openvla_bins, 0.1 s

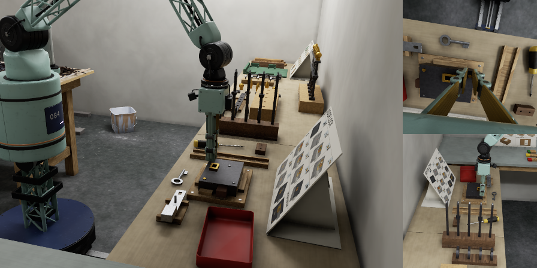R 35 67 1295, -3 93 36, 23 -34 91, 15. Base. Camera 1362, 4 -93 -35

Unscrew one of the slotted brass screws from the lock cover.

136 128 128 128 128 128 22 128 128 128
